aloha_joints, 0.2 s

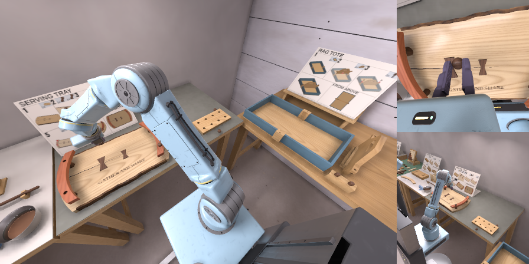R joints -14 35 27 93 -53 49 -135, 586 286 123, 36 1 -93, 6 -100 1, 20. Torso joints 480. Base. Camera 4 139 616, 54 -39 -75, -58 -81 0
[-0.247, 0.614, 0.463, 1.628, -0.931, 0.863, -2.355, 0.28, 0.480, 0.000, 0.000, 0.000]

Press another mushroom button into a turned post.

[-0.328, 0.685, 0.478, 1.499, -0.952, 0.935, -2.419, 0.00, 0.480, 0.000, 0.000, 0.000]
